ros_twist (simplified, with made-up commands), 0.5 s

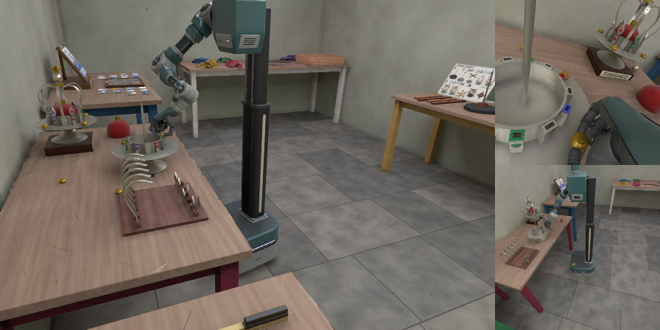R 433 36 830, 18 19 -97, 75 -67 0, 10, tips 18 29 106, 18 64 108, 6 44 66, -10 42 58, -21 41 53. Base. Camera 910 1366 1308, -53 -75 -40, -82 57 3

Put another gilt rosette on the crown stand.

twist: {linear: {x: -0.001, y: 0.005, z: -0.004}, angular: {x: 0.00, y: 0.00, z: 0.00}}
gripper: {position: 0.007}
thumb: {thumb_x: 0.000, thumb_y: 0.000, thumb_z: 0.000}
index: {index_x: 0.000, index_y: 0.000, index_z: 0.000}
middle: {middle_x: 0.000, middle_y: 0.000, middle_z: 0.000}
ring: {ring_x: 0.000, ring_y: 0.000, ring_z: 0.000}
little: {little_x: 0.000, little_y: 0.000, little_z: 0.000}
cmd_vel: {linear: {x: 0.000, y: 0.000}, angular: {z: 0.000}}
